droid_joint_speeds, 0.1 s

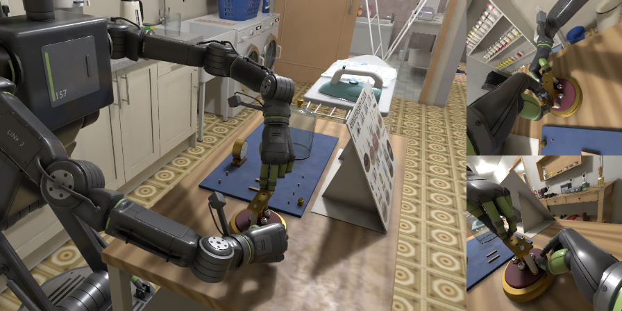R joints 58 6 -33 24 109 -61 -36, 635 -12 44, -25 80 -54, 88 42 21, 0, tips 18 38 124, 16 57 126, 6 44 75, -10 40 66, -21 39 59. L joints 82 26 -82 67 98 -59 -31, 598 67 116, 1 3 -100, -40 92 2, 6, tips 16 -35 124, 24 -54 125, 6 -60 125, -10 -42 56, -22 -41 51. Torso joints 442. Base. Camera 814 -677 596, -34 81 -47, 91 41 6

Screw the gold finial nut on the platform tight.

[0.00, 0.00, 0.00, 0.01, 0.00, 0.00, 0.00, 0.91, 0.000, 0.000, 0.000, 0.000, 0.000, 0.000, 0.000, 0.000, 0.000, 0.000, 0.000, 0.000, 0.000, 0.000, 0.000, 0.00, -0.52, 0.26, -1.08, 0.45, -0.92, -1.75, 1.00, 0.003, -0.018, -0.008, 0.003, 0.018, -0.013, 0.001, 0.012, -0.001, 0.000, 0.000, 0.000, 0.000, 0.000, 0.000, 0.000, 0.000, 0.000, 0.00]
